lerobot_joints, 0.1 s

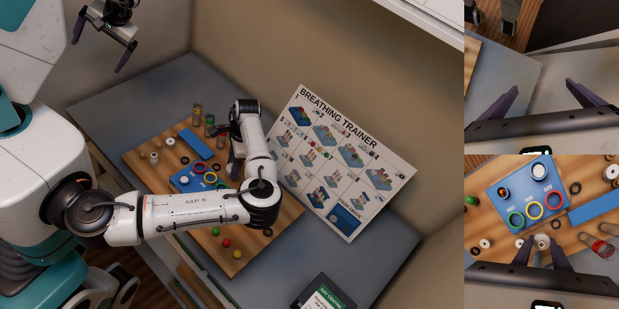R joints 96 50 -104 90 -86 81 -93, 506 -295 71, 0 0 -100, 74 67 0, 43. L joints 139 8 -137 82 -48 95 -116, 455 194 271, -12 44 -89, -30 84 45, 128. Torso joints 332. Base. Camera -121 -554 993, 57 25 -78, 55 -82 14
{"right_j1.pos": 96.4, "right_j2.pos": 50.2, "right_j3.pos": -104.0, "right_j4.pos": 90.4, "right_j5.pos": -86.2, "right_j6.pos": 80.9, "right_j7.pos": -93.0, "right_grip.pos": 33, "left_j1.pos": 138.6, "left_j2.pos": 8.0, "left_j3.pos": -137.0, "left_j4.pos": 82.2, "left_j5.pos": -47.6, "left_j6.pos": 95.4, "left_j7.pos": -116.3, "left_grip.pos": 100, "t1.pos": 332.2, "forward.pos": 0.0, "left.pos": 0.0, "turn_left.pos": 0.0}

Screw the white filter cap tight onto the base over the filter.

{"right_j1.pos": 99.5, "right_j2.pos": 51.7, "right_j3.pos": -102.9, "right_j4.pos": 98.2, "right_j5.pos": -85.0, "right_j6.pos": 84.1, "right_j7.pos": -86.9, "right_grip.pos": 26, "left_j1.pos": 138.4, "left_j2.pos": 8.0, "left_j3.pos": -137.1, "left_j4.pos": 82.4, "left_j5.pos": -47.7, "left_j6.pos": 95.1, "left_j7.pos": -116.1, "left_grip.pos": 100, "t1.pos": 334.4, "forward.pos": 0.0, "left.pos": 0.0, "turn_left.pos": 0.0}
